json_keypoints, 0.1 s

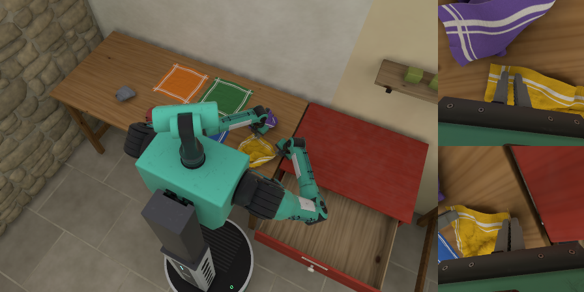R 587 -160 830, 12 40 -91, -28 -86 -42, 2. L 645 -9 822, 0 -1 -100, -29 -96 1, 10. Base. Camera -332 -339 2385, 44 27 -85, 47 -88 -4
{"right": {"points": [572.0, -208.1, 939.1, 589.7, -150.0, 835.0, 583.5, -169.2, 825.6]}, "left": {"points": [644.9, -7.9, 942.3, 640.5, -23.6, 822.4, 649.2, 5.1, 822.1]}, "base": [0.0, 0.0, 0.000]}

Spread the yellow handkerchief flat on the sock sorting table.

{"right": {"points": [571.9, -208.1, 939.1, 589.3, -150.9, 834.6, 583.8, -168.2, 826.1]}, "left": {"points": [646.6, -3.6, 942.6, 639.4, -28.1, 822.9, 653.6, 18.2, 822.4]}, "base": [0.0, -0.2, 0.000]}
